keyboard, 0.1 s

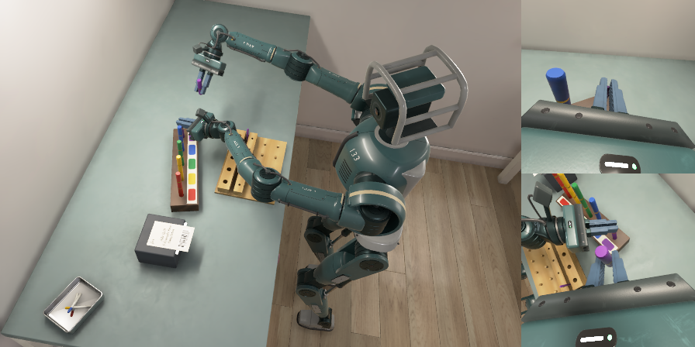R -148 1011 1139, -31 77 -56, -88 0 48, 15. L -215 1097 1055, -84 29 45, 47 0 88, 6. Base. Camera 1219, 6 80 60, 100 -7 0

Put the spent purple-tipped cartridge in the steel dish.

R> x15 L> x3
